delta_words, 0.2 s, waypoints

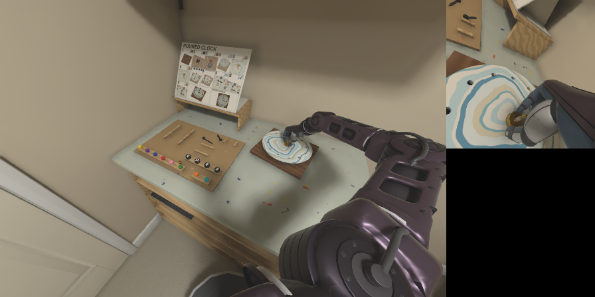R 307 470 535, 0 100 -1, -36 0 93, 15, tips 14 21 105, 13 58 106, 6 38 58, -9 35 52, -18 34 47. Base. Head -34 44. Camera 530, 0 69 72, 100 0 0

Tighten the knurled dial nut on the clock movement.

R right 0 open 2t492499500i507501500m500500499r500500500l500500500 B500500500
